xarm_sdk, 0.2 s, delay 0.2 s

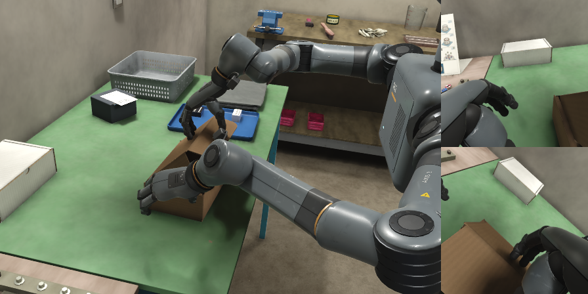R 571 9 1047, -17 0 -98, 98 0 -17, 64, tips 17 6 124, 27 87 125, 6 87 125, -16 87 121. L 606 207 975, 13 -46 -88, -97 -24 -2, 80, tips 17 2 123, 28 -95 125, 6 -95 125, -17 -95 121. Base. Camera 380 963 1548, 14 -86 -49, -98 -18 5
right.set_servo_cartesian([571.0, 9.3, 1047.4, -169.9, 0.0, 89.7])
right.set_gripper_position(567)
right.move_thumb(16.7, 6.4, 123.6)
right.move_index(27.2, 86.9, 124.7)
right.move_middle(5.6, 87.0, 124.6)
right.move_ring(-16.2, 87.3, 121.2)
left.set_servo_cartesian([605.8, 207.0, 975.4, -179.0, -28.4, -76.3])
left.set_gripper_position(710)
left.move_thumb(16.5, 1.6, 123.5)
left.move_index(28.0, -95.1, 125.0)
left.move_middle(5.6, -95.1, 124.7)
left.move_ring(-16.9, -95.1, 120.8)
base.move(0.0, 0.0, 0.0)

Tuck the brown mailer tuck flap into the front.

right.set_servo_cartesian([571.4, 9.2, 1046.9, -170.0, 0.0, 89.7])
right.set_gripper_position(559)
right.move_thumb(17.0, 6.8, 123.7)
right.move_index(26.9, 87.2, 124.7)
right.move_ring(-16.1, 87.4, 121.2)
left.set_servo_cartesian([636.8, 201.3, 963.7, -178.8, -27.0, -93.4])
left.set_gripper_position(712)
left.move_thumb(16.8, 1.1, 123.3)
left.move_index(28.2, -95.5, 124.9)
left.move_middle(5.6, -95.3, 124.7)
left.move_ring(-16.8, -95.1, 120.8)
